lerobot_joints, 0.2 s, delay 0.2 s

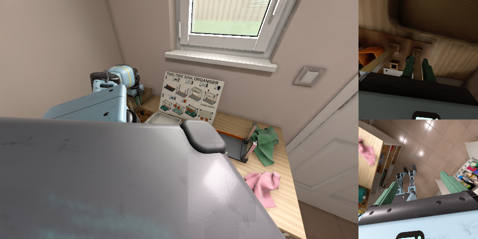R joints 150 58 -88 112 -55 114 -118, 350 -289 458, 1 1 -100, 0 -100 -1, 110. L joints 122 108 -118 40 -79 76 -113, 56 867 93, 1 0 -100, 70 72 0, 22. Torso joints 458. Base. Head 72 42. Camera 107 80 582, 23 71 -67, 95 -31 0
{"right_j1.pos": 149.8, "right_j2.pos": 58.4, "right_j3.pos": -87.6, "right_j4.pos": 112.1, "right_j5.pos": -54.9, "right_j6.pos": 113.6, "right_j7.pos": -118.2, "right_grip.pos": 100, "left_j1.pos": 121.6, "left_j2.pos": 107.9, "left_j3.pos": -118.0, "left_j4.pos": 39.7, "left_j5.pos": -78.6, "left_j6.pos": 76.5, "left_j7.pos": -113.1, "left_grip.pos": 20, "t1.pos": 458.5, "forward.pos": 0.0, "left.pos": 0.0, "turn_left.pos": 0.0, "pan.pos": 71.9, "tilt.pos": 41.8}

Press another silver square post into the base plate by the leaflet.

{"right_j1.pos": 149.7, "right_j2.pos": 58.4, "right_j3.pos": -87.6, "right_j4.pos": 112.1, "right_j5.pos": -54.9, "right_j6.pos": 113.6, "right_j7.pos": -118.2, "right_grip.pos": 100, "left_j1.pos": 120.9, "left_j2.pos": 108.0, "left_j3.pos": -116.8, "left_j4.pos": 40.0, "left_j5.pos": -78.9, "left_j6.pos": 76.8, "left_j7.pos": -112.7, "left_grip.pos": 0, "t1.pos": 458.5, "forward.pos": 0.2, "left.pos": 0.0, "turn_left.pos": 0.0, "pan.pos": 71.9, "tilt.pos": 41.8}
